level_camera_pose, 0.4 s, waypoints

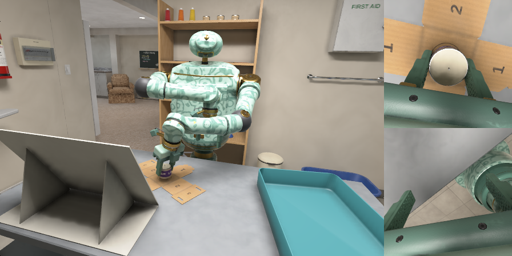R 83 335 890, -1 100 -1, -73 0 69, 109. L -96 405 743, -21 95 22, 72 0 69, 49. Base. Camera 441, 1 29 96, 100 -3 0
R521584473499600499427500569109 L476601436479595522572500569049 B500500500

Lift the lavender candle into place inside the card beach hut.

L476603436478595522572500570043
